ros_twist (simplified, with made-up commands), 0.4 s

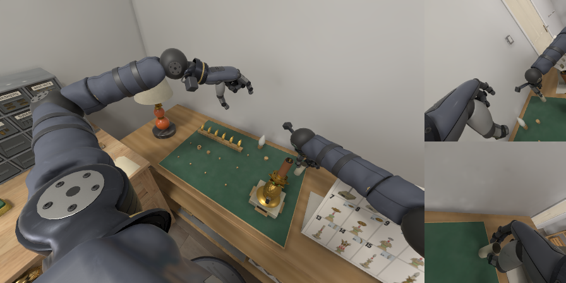R 665 -11 76, 0 0 -100, 79 -61 0, 21, tips 16 29 124, 24 64 125, 7 66 125, -10 40 63, -21 39 57. L 519 269 361, 40 -30 -86, -69 52 -50, 50, tips 15 -2 124, 15 -92 126, 7 -43 74, -10 -40 66, -21 -39 59. Base. Camera 113 51 613, 55 44 -71, 63 -78 0

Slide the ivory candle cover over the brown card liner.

right_twist: {linear: {x: -0.002, y: -0.001, z: 0.021}, angular: {x: 0.00, y: 0.00, z: 0.00}}
right_gripper: {position: 0.006}
right_thumb: {thumb_x: -0.002, thumb_y: -0.009, thumb_z: 0.004}
right_index: {index_x: 0.002, index_y: 0.002, index_z: 0.004}
right_middle: {middle_x: 0.000, middle_y: 0.000, middle_z: 0.000}
right_ring: {ring_x: 0.000, ring_y: 0.000, ring_z: -0.007}
right_little: {little_x: -0.001, little_y: 0.000, little_z: -0.005}
left_twist: {linear: {x: 0.000, y: 0.000, z: 0.000}, angular: {x: 0.00, y: 0.00, z: 0.00}}
left_gripper: {position: 0.051}
left_thumb: {thumb_x: 0.000, thumb_y: 0.000, thumb_z: 0.000}
left_index: {index_x: 0.000, index_y: 0.000, index_z: 0.000}
left_middle: {middle_x: 0.000, middle_y: 0.000, middle_z: 0.000}
left_ring: {ring_x: 0.000, ring_y: 0.000, ring_z: 0.000}
left_little: {little_x: 0.000, little_y: 0.000, little_z: 0.000}
cmd_vel: {linear: {x: 0.000, y: 0.000}, angular: {z: 0.000}}
